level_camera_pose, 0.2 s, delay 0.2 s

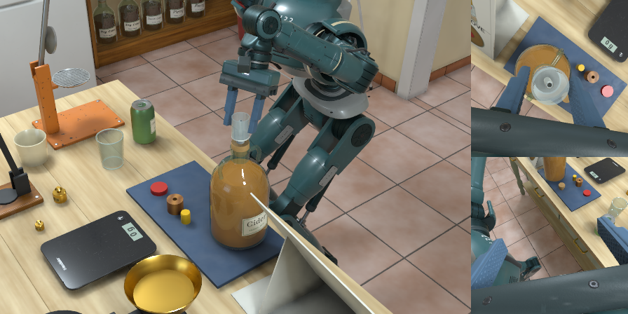R -33 592 1756, 11 57 -81, -96 -14 -23, 110. L 20 737 1099, -19 92 -34, -87 1 50, 47. Base. Camera 1054, 1 60 80, 100 -1 0
R492648689511557419404486477110 L505684525481592466413501550047 B500500500

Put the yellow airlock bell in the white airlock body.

L506678527483592466411501546047
